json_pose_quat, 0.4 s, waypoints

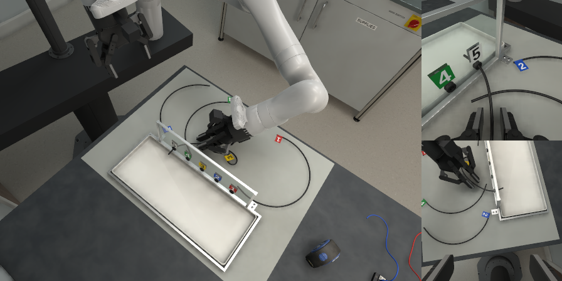R 420 46 232, 31 4 -95, 2 -100 -4, 85. L 614 127 31, -47 -58 -67, -78 63 0, 21. Camera 871 -153 711, -32 38 -87, 67 74 8
{"right": {"position": [0.420, 0.046, 0.232], "rotation": [0.021, -0.987, -0.004, -0.157], "gripper": 0.085}, "left": {"position": [0.614, 0.127, 0.031], "rotation": [0.368, 0.391, -0.825, 0.177], "gripper": 0.021}}

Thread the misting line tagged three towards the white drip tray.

{"left": {"position": [0.614, 0.126, 0.031], "rotation": [0.367, 0.389, -0.827, 0.175], "gripper": 0.000}}
